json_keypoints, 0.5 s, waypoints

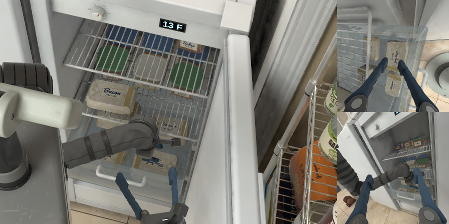R 294 132 523, -7 99 -9, 98 5 -19, 124. L 391 381 201, 29 24 -93, -43 -83 -35, 32. Camera 128 -422 1596, 20 56 -81, 97 -22 9
{"right": {"points": [302.7, 12.9, 533.1, 223.5, 128.2, 536.4, 364.6, 136.0, 508.6]}, "left": {"points": [355.6, 352.1, 312.4, 379.6, 359.2, 192.2, 401.8, 402.3, 210.3]}}

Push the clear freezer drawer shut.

{"right": {"points": [302.6, 12.9, 533.0, 223.4, 128.3, 536.4, 364.5, 136.0, 508.5]}, "left": {"points": [293.7, 267.5, 322.7, 324.7, 301.6, 208.9, 343.7, 340.3, 237.5]}}
